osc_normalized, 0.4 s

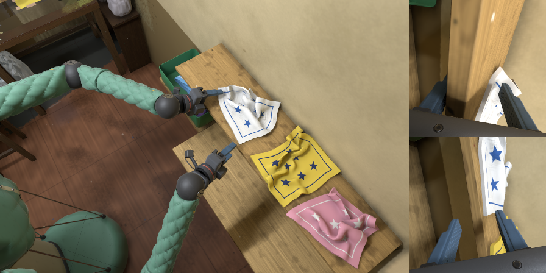R 879 -257 1123, 92 24 -31, 30 8 95, 50. L 966 -41 1109, 92 -13 -38, 37 -5 93, 64. Base. Camera 595 -554 2079, 23 37 -90, 84 -55 -2

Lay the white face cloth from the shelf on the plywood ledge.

[0.225, 0.076, -0.041, -0.001, 0.005, 0.011, 0.09, 0.027, -0.012, -0.023, 0.011, 0.045, 0.001, -0.16, 0.000, 0.000, 0.000]
